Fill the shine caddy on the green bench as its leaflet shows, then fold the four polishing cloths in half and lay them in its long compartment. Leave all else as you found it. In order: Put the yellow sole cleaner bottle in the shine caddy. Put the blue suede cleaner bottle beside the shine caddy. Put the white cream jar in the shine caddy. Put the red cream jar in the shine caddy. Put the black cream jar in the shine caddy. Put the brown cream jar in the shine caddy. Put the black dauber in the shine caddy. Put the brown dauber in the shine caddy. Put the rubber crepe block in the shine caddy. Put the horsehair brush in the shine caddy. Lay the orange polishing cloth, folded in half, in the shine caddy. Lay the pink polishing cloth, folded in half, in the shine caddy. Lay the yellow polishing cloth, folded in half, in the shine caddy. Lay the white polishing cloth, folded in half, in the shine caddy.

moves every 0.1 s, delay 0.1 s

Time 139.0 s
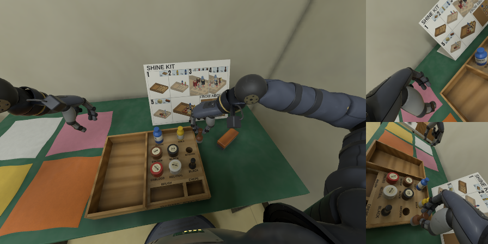C548 R513597324500600500407500536011t516532624i523558626m506558625r490543556l478542551e615559299 L416585324500600500486500401036t515479625i524428625m506428626r490460566l479461559e362555240 E488549

R481514492500495500500
R491519496
R497520498
R499517499500500501500
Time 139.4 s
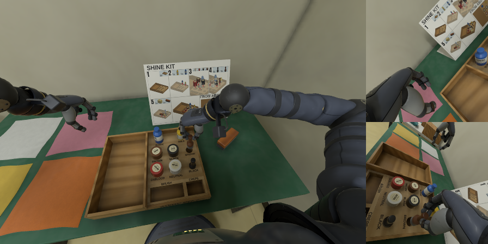C548 R506604320500600500405500531011t516532624i523558626m506558625r490543556l478542551e608563306 L416585324500600500486500401036t515479625i524428625m506428626r490460566l479461559e362555240 E488549

R500512500
R500506500
R500502500
hold
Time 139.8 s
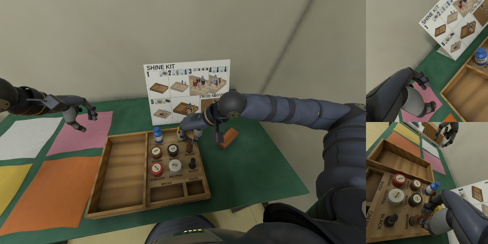C548 R505608320500600500405500531011t516532624i523558626m506558625r490543556l478542551e608565306 L416585324500600500486500401036t515479625i524428625m506428626r490460566l479461559e362555240 E488549

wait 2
R500501500
hold
R500502500
R500503500
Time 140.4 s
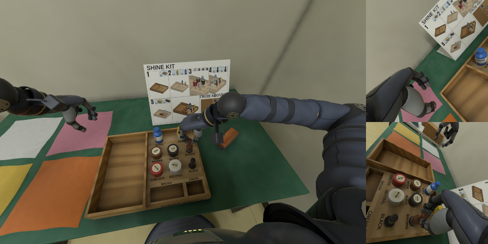C548 R505608321500600500405500531011t516532624i523558626m506558625r490543556l478542551e608565306 L416585324500600500486500401036t515479625i524428625m506428626r490460566l479461559e362555240 E488549

R500503500
R500503500
R500503500
R500503500
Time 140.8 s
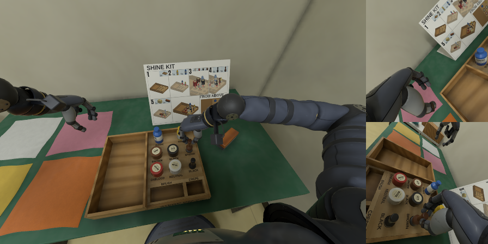C548 R505610321500600500405500531011t516532624i523558626m506558625r490543556l478542551e608566306 L416585324500600500486500401036t515479625i524428625m506428626r490460566l479461559e362555240 E488549

R500503500
hold
R500501500
hold
